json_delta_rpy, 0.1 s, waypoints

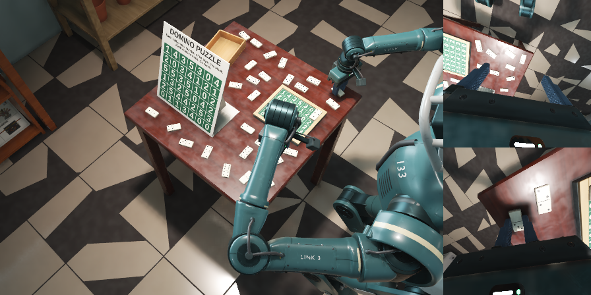R 395 -359 737, 1 0 -100, 34 94 0, 23. L 395 131 960, 0 0 -100, 0 100 0, 110. Base. Camera 201 595 1879, 31 -40 -86, -83 -56 -4

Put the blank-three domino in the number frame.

{"right": {"position": {"x": -0.1, "y": -0.3, "z": -0.2}, "rotation": {"roll": 0.0, "pitch": 0.0, "yaw": 0.3}, "grip": 0.14}, "left": {"position": {"x": 0.1, "y": 0.0, "z": -0.2}}, "base": {"forward": 0.0, "left": -0.1, "turn_left": 0.0}}
